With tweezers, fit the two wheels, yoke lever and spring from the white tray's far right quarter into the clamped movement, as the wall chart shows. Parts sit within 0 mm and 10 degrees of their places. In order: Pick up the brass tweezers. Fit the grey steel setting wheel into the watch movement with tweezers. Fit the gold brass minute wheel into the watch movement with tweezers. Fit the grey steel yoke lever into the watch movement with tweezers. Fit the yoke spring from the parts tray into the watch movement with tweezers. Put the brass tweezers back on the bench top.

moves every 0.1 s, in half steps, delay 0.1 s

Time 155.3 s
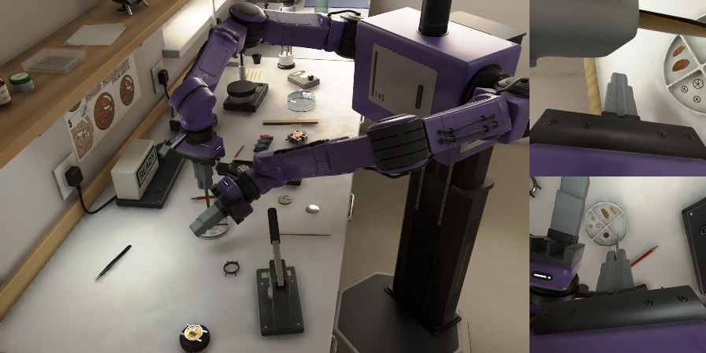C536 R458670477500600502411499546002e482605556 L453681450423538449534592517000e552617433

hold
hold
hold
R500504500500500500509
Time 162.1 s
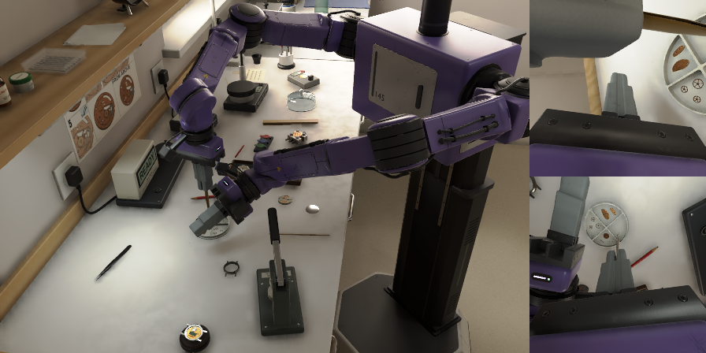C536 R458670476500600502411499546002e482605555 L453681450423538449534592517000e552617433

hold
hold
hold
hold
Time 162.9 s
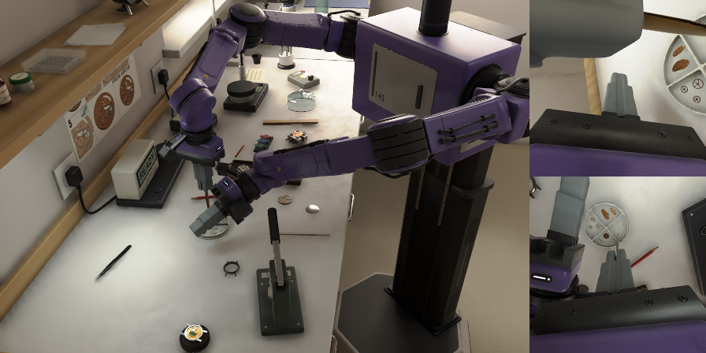C536 R458670476500600502411499546002e481605556 L453681450423538449534592517000e552617433

hold
hold
hold
hold
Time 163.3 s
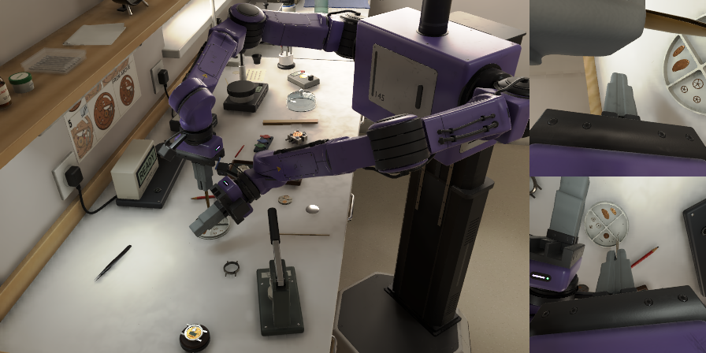C536 R458670477501600501411501546002e481605556 L453681450423538449534592517000e552617433

hold
hold
hold
hold
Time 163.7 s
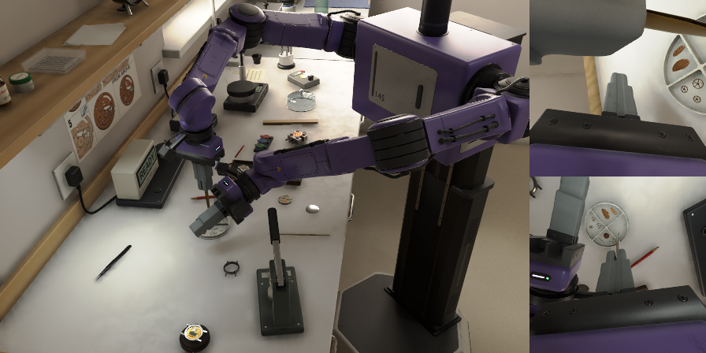C536 R458670477501600501411501546002e481605556 L453681450423538449534592517000e552617433

hold
hold
R500500500500502500500
hold
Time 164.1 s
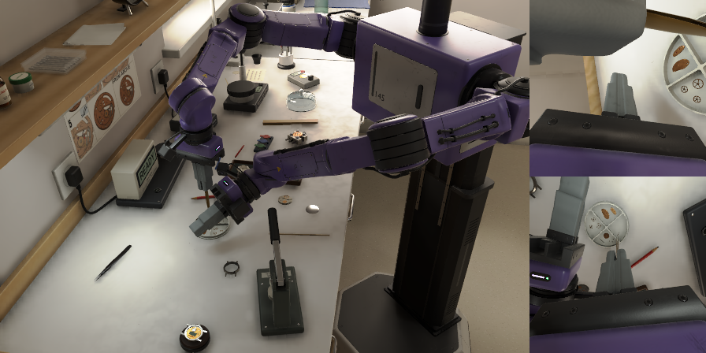C536 R458670477501600501411501546002e481605556 L453681450423538449534592517000e552617433

hold
hold
hold
hold
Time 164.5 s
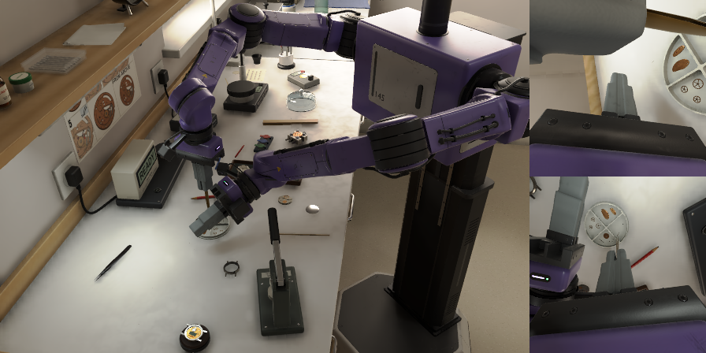C536 R458671477501600501412501547002e481605556 L453681450423538449534592517000e552617433

hold
hold
hold
R500502500
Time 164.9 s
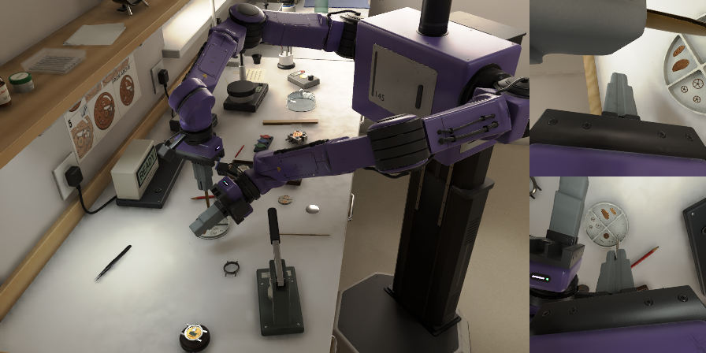C536 R458671477501600501412501547002e481605556 L453681450423538449534592517000e552617433

hold
hold
hold
hold
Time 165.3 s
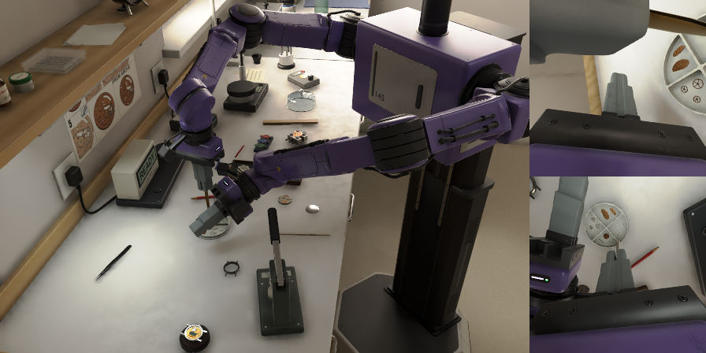C536 R458671477501600501412501547002e481606556 L453681450423538449534592517000e552617433

hold
hold
hold
R500500500500502500500
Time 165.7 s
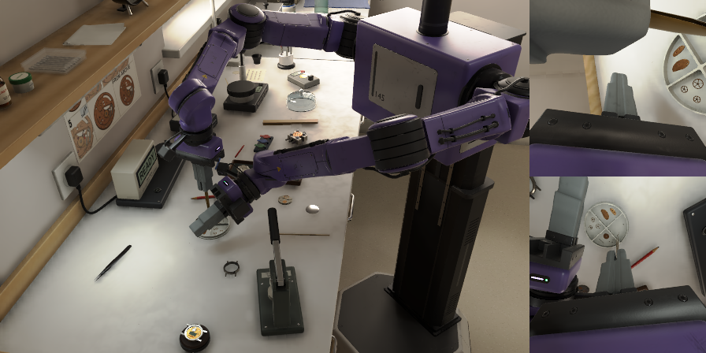C536 R458671477501600501412501547002e481606556 L453681450423538449534592517000e552617433

hold
hold
hold
hold
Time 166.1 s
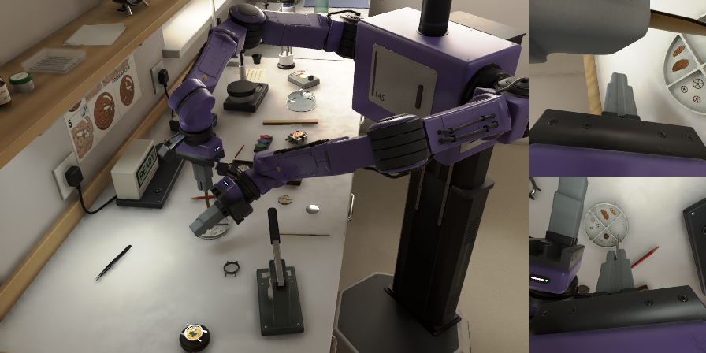C536 R458671477501600501412501547002e481606556 L453681450423538449534592517000e552617433

hold
hold
hold
hold
